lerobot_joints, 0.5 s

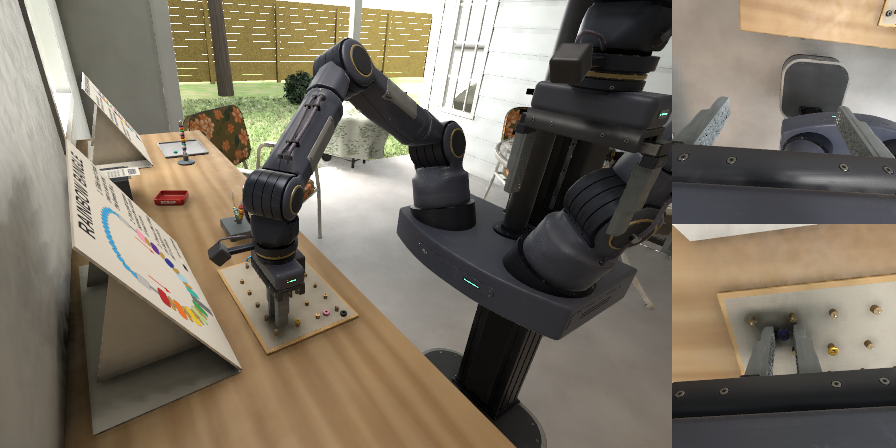R joints -12 61 12 69 -34 62 37, 569 -33 23, 0 0 -100, 0 -100 0, 19. L joints -25 -4 -11 99 -20 90 16, 341 244 305, 0 0 -100, 0 -100 0, 110. Torso joints 526. Base. Camera 765 431 466, -49 -74 -47, -85 53 5
{"right_j1.pos": -11.8, "right_j2.pos": 60.8, "right_j3.pos": 12.1, "right_j4.pos": 68.9, "right_j5.pos": -33.7, "right_j6.pos": 62.4, "right_j7.pos": 37.5, "right_grip.pos": 17, "left_j1.pos": -25.2, "left_j2.pos": -4.1, "left_j3.pos": -10.7, "left_j4.pos": 99.4, "left_j5.pos": -20.2, "left_j6.pos": 89.9, "left_j7.pos": 15.5, "left_grip.pos": 100, "t1.pos": 525.9, "forward.pos": 0.0, "left.pos": 0.0, "turn_left.pos": 0.0}

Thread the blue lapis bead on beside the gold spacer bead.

{"right_j1.pos": -11.8, "right_j2.pos": 60.8, "right_j3.pos": 11.8, "right_j4.pos": 69.3, "right_j5.pos": -34.0, "right_j6.pos": 61.8, "right_j7.pos": 37.7, "right_grip.pos": 0, "left_j1.pos": -25.2, "left_j2.pos": -4.1, "left_j3.pos": -10.7, "left_j4.pos": 99.4, "left_j5.pos": -20.2, "left_j6.pos": 89.9, "left_j7.pos": 15.5, "left_grip.pos": 100, "t1.pos": 525.9, "forward.pos": -0.1, "left.pos": -0.1, "turn_left.pos": 0.0}
